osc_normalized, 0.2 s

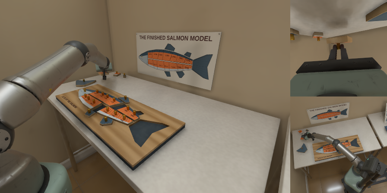R 941 66 897, 84 32 -44, -36 93 0, 12. Base. Camera -146 -339 1172, 91 7 -42, 7 -100 -2

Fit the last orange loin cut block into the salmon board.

[-0.234, -0.198, 0.011, -0.009, -0.002, 0.381, 1.00, 0.000, 0.000, 0.000]
